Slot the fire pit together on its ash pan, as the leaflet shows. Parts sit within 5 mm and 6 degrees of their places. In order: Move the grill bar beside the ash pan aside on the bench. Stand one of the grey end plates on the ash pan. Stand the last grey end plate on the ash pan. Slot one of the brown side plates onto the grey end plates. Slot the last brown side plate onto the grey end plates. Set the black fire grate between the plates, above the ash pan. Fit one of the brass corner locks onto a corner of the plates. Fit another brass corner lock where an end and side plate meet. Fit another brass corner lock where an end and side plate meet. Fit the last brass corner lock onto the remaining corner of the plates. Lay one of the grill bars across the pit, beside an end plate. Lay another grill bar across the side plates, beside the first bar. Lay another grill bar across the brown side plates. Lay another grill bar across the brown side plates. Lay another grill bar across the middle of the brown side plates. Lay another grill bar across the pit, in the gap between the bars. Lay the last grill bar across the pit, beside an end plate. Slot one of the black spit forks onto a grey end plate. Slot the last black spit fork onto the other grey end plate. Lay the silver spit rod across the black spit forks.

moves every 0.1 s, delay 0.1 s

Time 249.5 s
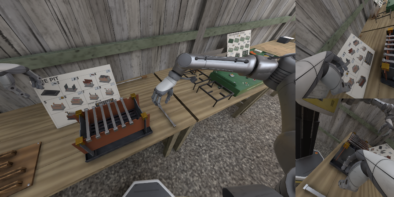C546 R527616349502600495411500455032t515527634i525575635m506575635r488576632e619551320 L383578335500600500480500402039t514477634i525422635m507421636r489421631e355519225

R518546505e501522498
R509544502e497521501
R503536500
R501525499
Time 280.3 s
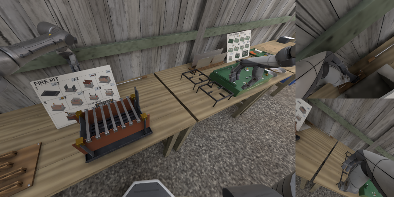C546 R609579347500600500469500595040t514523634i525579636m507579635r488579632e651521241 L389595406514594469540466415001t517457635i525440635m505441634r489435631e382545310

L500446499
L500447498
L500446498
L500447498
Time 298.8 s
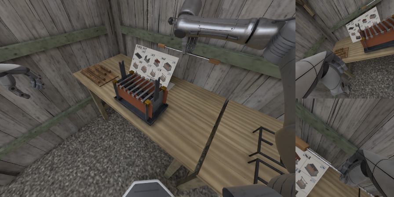C546 R559570412500600501564499577003t517541634i524561635m507561635r489579632e604528326 L384578335500600500480500402040t514478634i525421635m506422635r489420631e355519224

R451499475e475496510
R451498475e473495510
R452498476499499501500e471496510
R451498476e468494509
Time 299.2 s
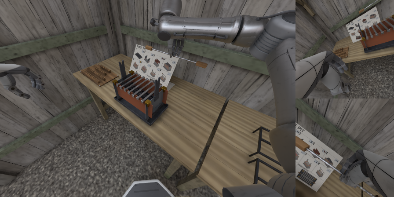C546 R537570403501600501563499577003t517541634i524561635m507561635r489579632e595527330 L384578335500600500480500402040t514478634i525421635m506422635r489420631e355519224

R452498476500499500500e465486506
R452497476500499500500e463482504
R452497476e461478501
R452497476e459481500
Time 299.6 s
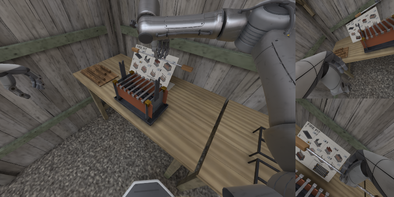C546 R516570393501600501562499578003t517541634i524561635m507561635r489579632e581521332 L384578335500600500480500402040t514478634i525421635m506422635r489420631e355519224

R453498476e457481498
R459505479499499500500e462490499
R467512483e469500501
R481519489e481508503
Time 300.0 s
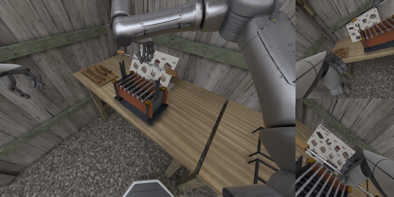C546 R496570384501600500562499579003t517541634i524561635m507561635r489579632e564514332 L384578335500600500480500402040t514478634i525421635m506422635r489420631e355519224

R493519495
R500512498
hold
hold
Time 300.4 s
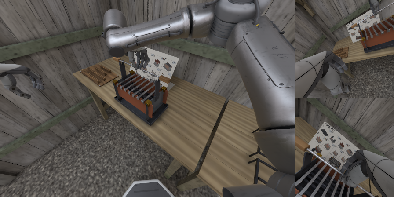C546 R490578381501600500561500579003t517541634i524561635m507561635r489579632e560516333 L384578335500600500480500402040t514478634i525421635m506422635r489420631e355519224

hold
R501501499501501500500
R501504500502502500500
R501508500502502500500
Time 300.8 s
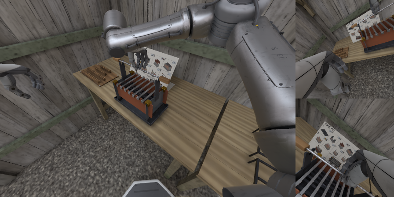C546 R490578382501600500562500579003t517541634i524561635m507561635r489579632e559517334 L384578335500600500480500402040t514478634i525421635m506422635r489420631e355519224

R501511499
R501512498
R501510498
R501505499
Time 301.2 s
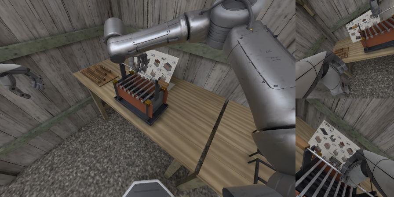C546 R490583382501600502563498578003t517541634i524561635m507561635r489579632e559519334 L384578335500600500480500402040t514478634i525421635m506422635r489420631e355519224

hold
hold
hold
R502499498501500499500
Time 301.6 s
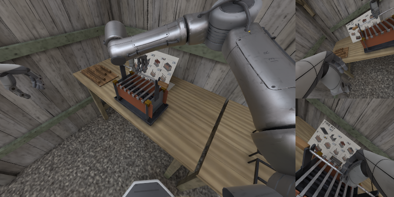C546 R490584382501600502563498578003t517542634i524561635m507561635r489579632e559520335 L384578335500600500480500402040t514478634i525421635m506422635r489420631e355519224

R501499498502500498500
R500499498
R500499498
hold
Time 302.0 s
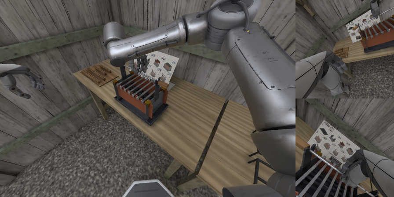C546 R490584382503600504563496577003t517542633i524561635m507561635r489579632e558520335 L384578335500600500480500402040t514478634i525421635m506422635r489420631e355519224

hold
Rt498487500i500499500m500499500
Rt498488499i500499500m500499500
R501499498t498488499i500501500m500501500
